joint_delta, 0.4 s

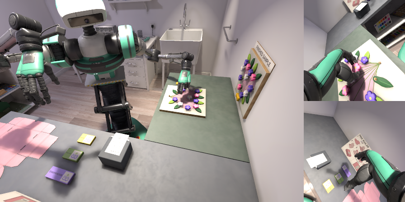R joints 109 40 -72 107 -106 98 -117, 487 -97 390, 0 0 -100, 100 0 0, 96, tips 15 -12 123, 21 106 124, 4 106 125, -13 107 122, -28 104 102. L joints -40 31 63 117 86 -84 -53, 237 500 89, 1 -1 -100, -88 47 -1, 28, tips 15 -26 124, 24 -68 126, 7 -69 125, -10 -42 56, -22 -42 51. Torso joints 282. Base. Camera 961 198 667, -75 10 -65, 19 98 -7

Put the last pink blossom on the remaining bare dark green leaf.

R500499500499499500500500 L456439532489545441338485t501486496i499506498m500507498r500500500l501500500 B500500500
